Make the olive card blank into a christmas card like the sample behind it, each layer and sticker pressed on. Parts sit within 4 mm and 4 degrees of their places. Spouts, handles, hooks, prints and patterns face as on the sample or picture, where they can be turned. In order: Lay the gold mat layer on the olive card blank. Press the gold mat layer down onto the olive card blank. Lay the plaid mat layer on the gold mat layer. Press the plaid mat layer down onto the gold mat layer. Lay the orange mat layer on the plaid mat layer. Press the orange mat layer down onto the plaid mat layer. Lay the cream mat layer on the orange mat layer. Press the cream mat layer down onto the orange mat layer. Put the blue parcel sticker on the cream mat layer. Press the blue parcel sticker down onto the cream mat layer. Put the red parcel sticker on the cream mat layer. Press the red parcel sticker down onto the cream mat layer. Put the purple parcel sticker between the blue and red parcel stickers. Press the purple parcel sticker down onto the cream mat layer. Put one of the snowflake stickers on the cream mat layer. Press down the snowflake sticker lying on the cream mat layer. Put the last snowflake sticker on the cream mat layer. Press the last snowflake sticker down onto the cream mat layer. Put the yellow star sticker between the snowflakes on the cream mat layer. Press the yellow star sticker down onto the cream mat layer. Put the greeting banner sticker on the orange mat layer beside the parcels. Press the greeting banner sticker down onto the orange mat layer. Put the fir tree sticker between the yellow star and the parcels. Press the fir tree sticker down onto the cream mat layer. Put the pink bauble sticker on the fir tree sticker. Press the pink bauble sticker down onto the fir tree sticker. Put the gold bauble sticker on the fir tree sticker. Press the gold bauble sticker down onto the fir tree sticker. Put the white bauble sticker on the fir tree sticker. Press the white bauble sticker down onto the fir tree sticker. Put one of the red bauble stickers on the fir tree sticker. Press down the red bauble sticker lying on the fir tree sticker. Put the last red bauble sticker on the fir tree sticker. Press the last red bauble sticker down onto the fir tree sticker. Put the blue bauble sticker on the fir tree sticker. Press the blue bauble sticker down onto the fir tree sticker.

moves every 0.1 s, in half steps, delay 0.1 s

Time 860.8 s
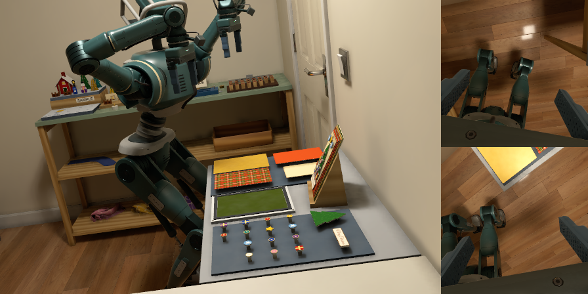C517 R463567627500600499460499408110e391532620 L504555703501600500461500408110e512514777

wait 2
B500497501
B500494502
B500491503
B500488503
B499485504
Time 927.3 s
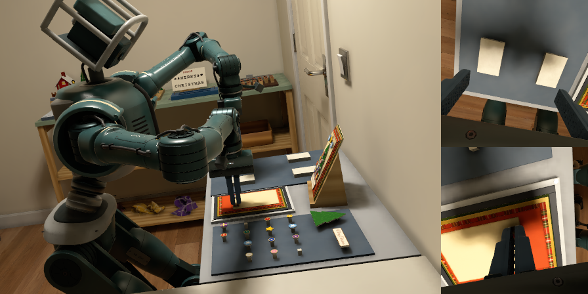C517 R492628536500600500400500501004e472570463 L498605602500600500499500400110e475542673

R500508500
hold
R500506500
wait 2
R500500500
R500492500
R500480500
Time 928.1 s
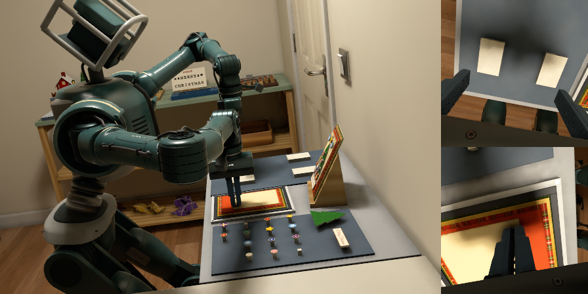C517 R492629536500600500400500501004e472570463 L498605602500600500499500400110e475542674

R497472494500500500524
R490476471
R482486446
R474492419e424494436
R470494405e402496428
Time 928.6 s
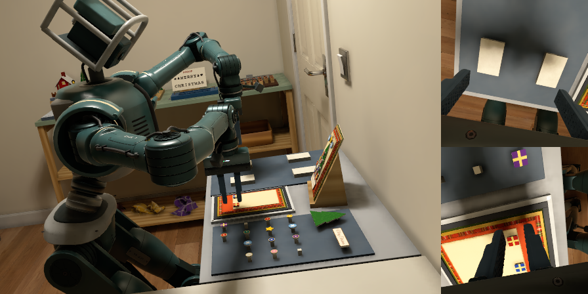C517 R488624526500600500400500501028e462568455 L498605602500600500499500400110e475541674

R470494409e402500438
R475496427500500500500e417500458
R486498458
R493500483
hold
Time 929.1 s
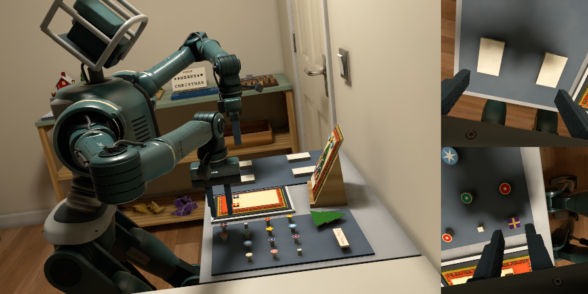C517 R483623510500600500400500501028e445567445 L498605602500600500499500400110e475542674

hold
R500500500
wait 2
R500508500
R500518500
R500530498
R502534498
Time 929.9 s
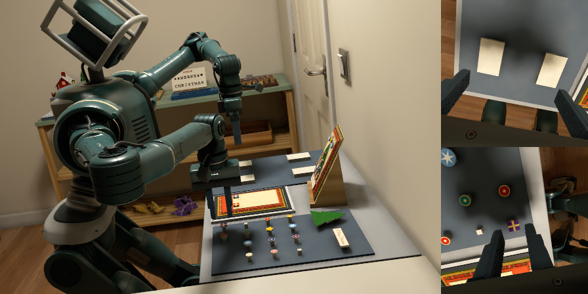C517 R483625510500600500400500501028e445568445 L498605602500600500499500400110e475542673

R502524500
R500510500
R500502500
hold
R500500500500500500483
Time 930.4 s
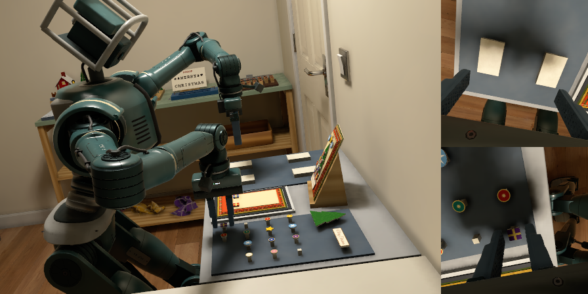C517 R483629510500600500400500501028e445570445 L498605602500600500499500400110e475542673

hold
hold
hold
hold
R500494500500500500495
R500488502
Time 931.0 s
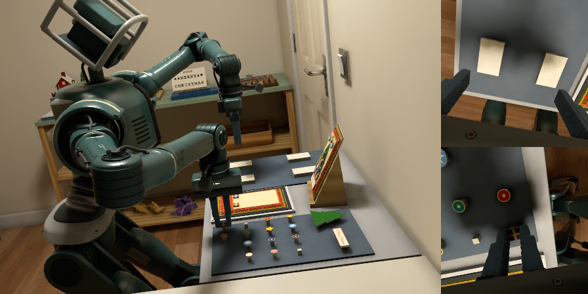C517 R483629510500600500400500501015e445569445 L498605602500600500499500400110e475542673

R503480510
R508478525
R516486554
R522496584
R525500601
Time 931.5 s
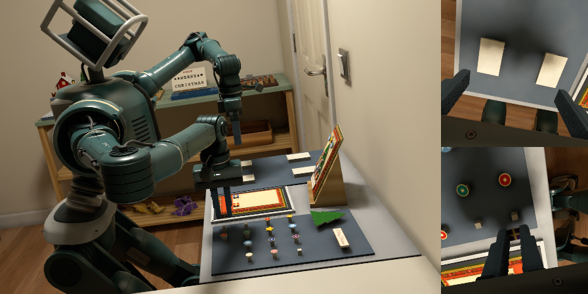C517 R485625518500600500400500501015e457568451 L498605602500600500499500400110e475542673

R526500605e601492582
R524500595
R522500578
R513500549
R505500521
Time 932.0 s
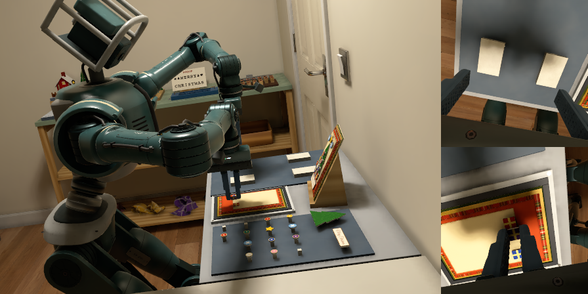C517 R491625542500600500400500501015e476568469 L498605602500600500499500400110e475542673

hold
hold
hold
R500506498
R500512498
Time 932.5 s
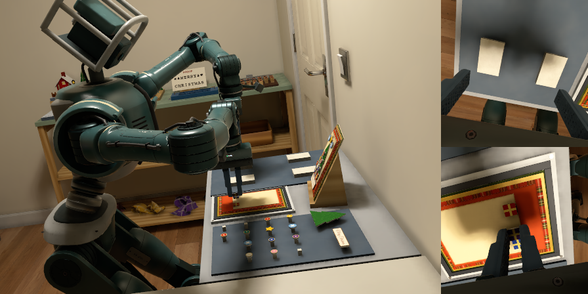C517 R492625543500600500400500501015e477568469 L498605602500600500499500400110e475542673

R500518498
R500522498
R500516498
R500508498500500500510
R500502500500500500506
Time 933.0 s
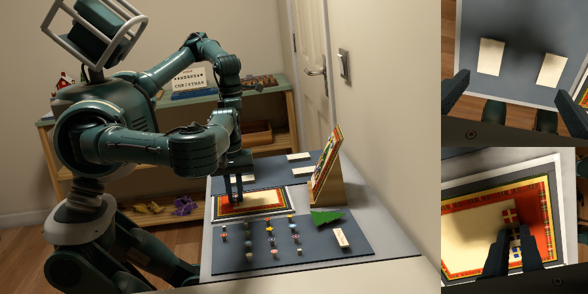C517 R492629543500600500400500501017e476570469 L498605602500600500499500400110e475542674

hold
hold
R500498500
R500492500
R500486500
hold
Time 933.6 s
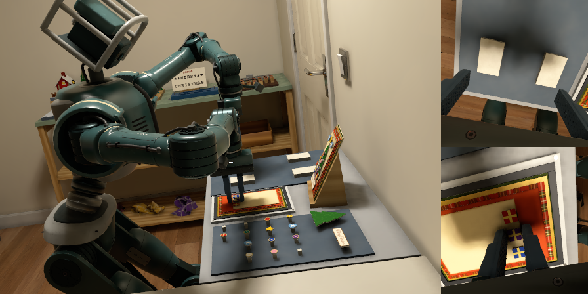C517 R492629543500600500400500501021e476570469 L498605602500600500499500400110e475542674

R500496500
hold
R500500500500500500486
hold
hold
hold
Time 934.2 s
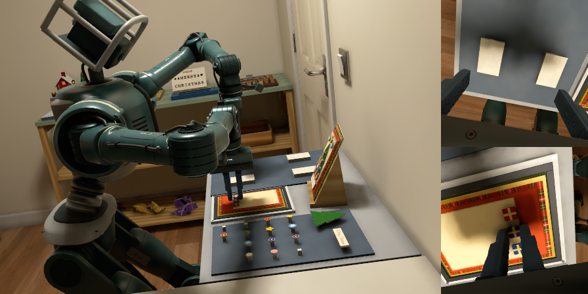C517 R492628543500600500400500501007e476569469 L498605602500600500499500400110e475542673

hold
hold
R500502500
R500508500
R500512500
R500510500
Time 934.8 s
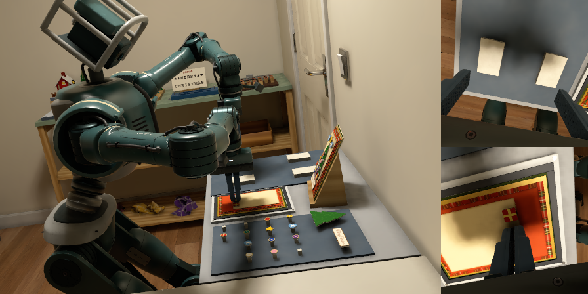C517 R492629543500600500400500501003e476569469 L498605602500600500499500400110e475542673

R500508500
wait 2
R500500500
R500492500
R502480498
R505472493500500500526
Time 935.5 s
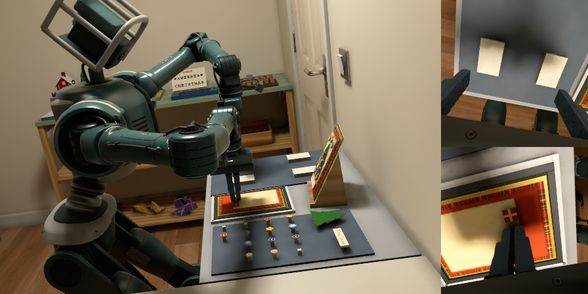C517 R492627542500600500400500501003e476569468 L498605602500600500499500400110e475542674

R517478475
R531488453
R548496430
R560498414
R565498405e455494458
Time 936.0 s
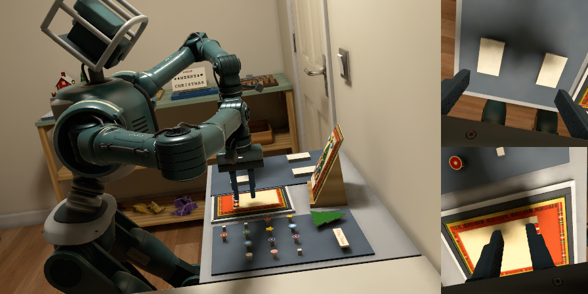C517 R499624531500600500400500501029e471568463 L498605602500600500499500400110e475542674

R565498403500500498500
R563496406
R563498406
R560498412
R551498424498500498500
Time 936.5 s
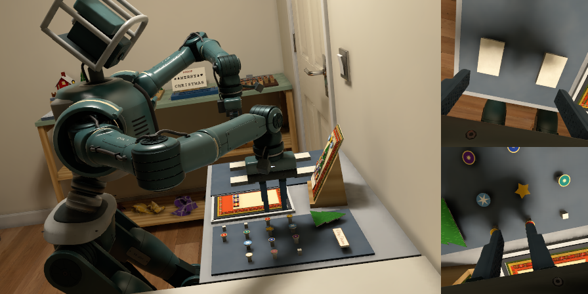C517 R516623507500600501400500501029e462568454 L498605602500600500499500400110e475542674

R533498451
R517500475
R505500493
hold
hold
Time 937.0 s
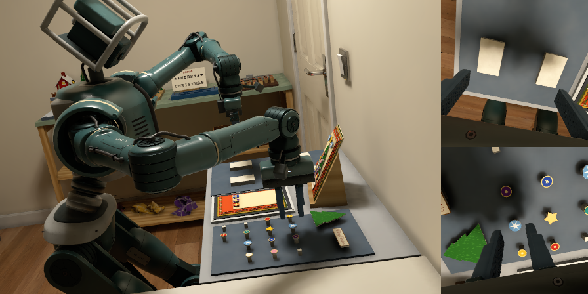C517 R522623498500600500400500501029e460568453 L498605602500600500499500400110e475542674

hold
R500508500
R500518500
R498530498500502500500
R498534498
R498526498
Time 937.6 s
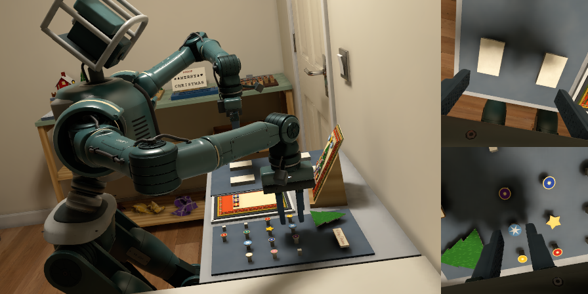C517 R521628497500600500400500502029e460570453 L498605602500600500499500400110e475542673

R500512500
hold
hold
R500500500500500500483
hold
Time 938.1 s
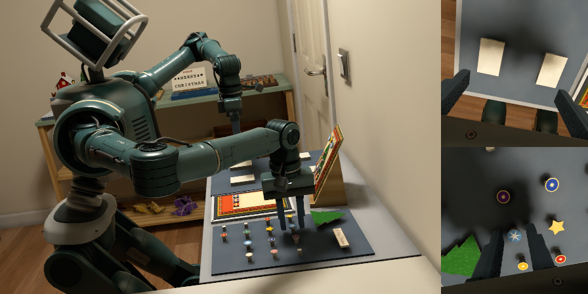C517 R521630497500600500400500502026e460570453 L498605602500600500499500400110e475542673

hold
hold
R500498500
R500492500
R500486502
R498480510
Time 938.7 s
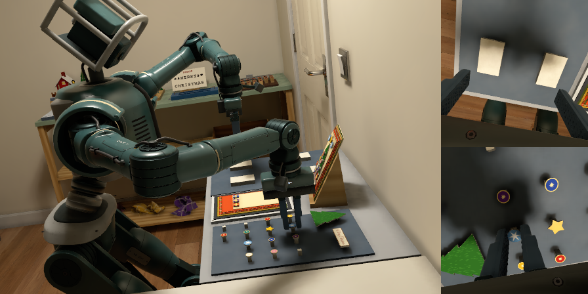C517 R521629497500600500400500502017e460570453 L498605602500600500499500400110e475542673

R496480525
R492486556e523490519
R489496587e539490531
R487500605
R486500611
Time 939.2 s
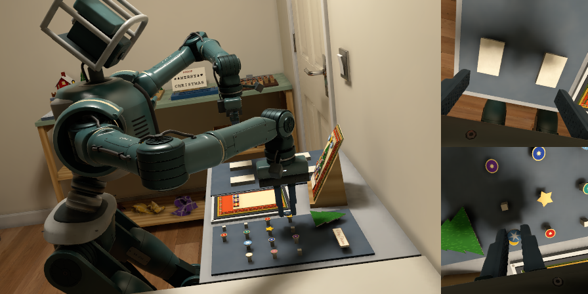C517 R520625511501600499400501502017e467568459 L498605602500600500499500400110e476541673

R484500614502500502500
R482500614
R484500612
R485500605500498500500
R490500582e537494559
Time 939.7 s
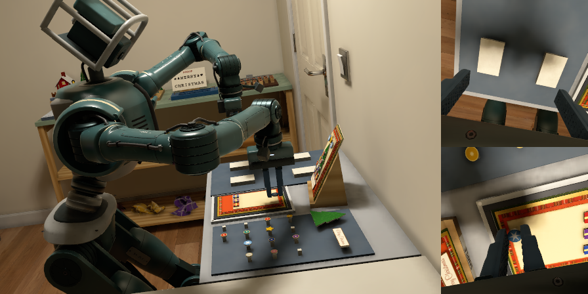C517 R516625540500600500400500502017e481569475 L498605602500600500499500400110e476541673

R492500556
R496498529
hold
hold
hold
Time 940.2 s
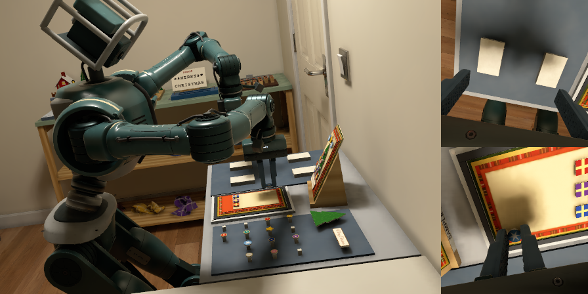C517 R514625551500600500400500501017e485568481 L498605602500600500499500400110e476541673

R500506500
R500512500
R500520498
R500522498
R500516498
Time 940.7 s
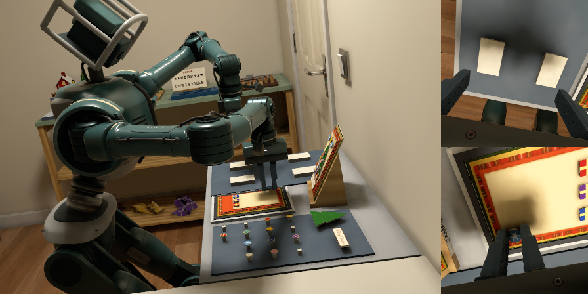C517 R514629550500600500400500501017e485569481 L498605602500600500499500400110e476541673

R500508500500500500510
R500502500500500500506
hold
hold
R500498500
R500492500
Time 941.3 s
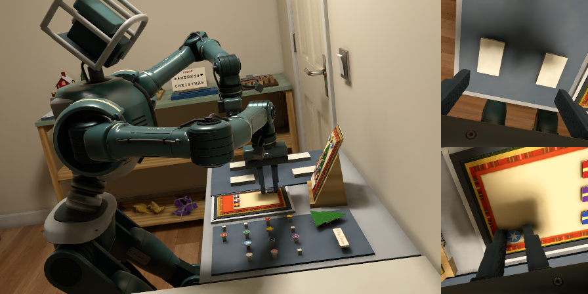C517 R514630550500600500400500501023e484570481 L498605602500600500499500400110e476541673

R500486500
hold
R500496500
hold
R500500500500500500484
hold
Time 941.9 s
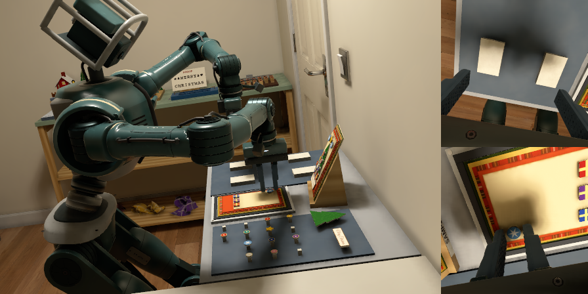C517 R514628550500600500400500501022e484569481 L498605602500600500499500400110e476541673

R500500500
hold
R500502500
R500508500
R500512500
